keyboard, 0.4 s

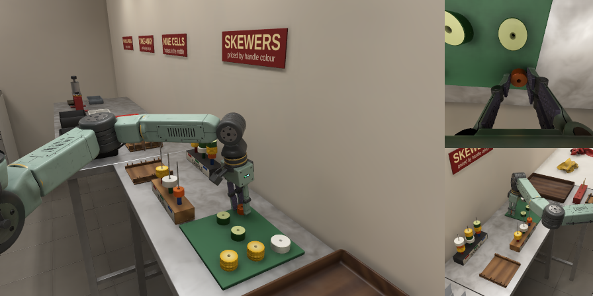R 59 454 738, 14 98 10, -56 -1 83, 30. Camera 489, 0 35 94, 100 0 0

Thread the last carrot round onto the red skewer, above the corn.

> a13 r40 w6 x8
